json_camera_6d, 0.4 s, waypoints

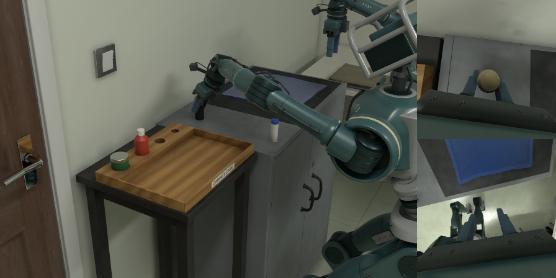R 444 -313 1835, 0 89 45, 52 -38 76, 46. L -34 -113 1823, -38 64 67, 63 -35 69, 34. Base. Camera 767, 0 -89 -45
{"right": {"position": [0.444, -0.313, 1.835], "rotation": [-0.854, -0.237, 0.464, 0.521, -0.382, 0.764], "gripper": 0.046}, "left": {"position": [-0.034, -0.113, 1.823], "rotation": [-0.677, -0.686, 0.265, 0.628, -0.351, 0.695], "gripper": 0.034}, "base": [0.000, 0.000, 0.000]}

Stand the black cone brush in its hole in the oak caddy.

{"right": {"position": [0.444, -0.313, 1.835], "rotation": [-0.853, -0.237, 0.465, 0.522, -0.382, 0.762], "gripper": 0.046}, "left": {"position": [-0.034, -0.117, 1.821], "rotation": [-0.677, -0.687, 0.265, 0.628, -0.351, 0.695], "gripper": 0.022}, "base": [0.000, 0.000, 0.000]}
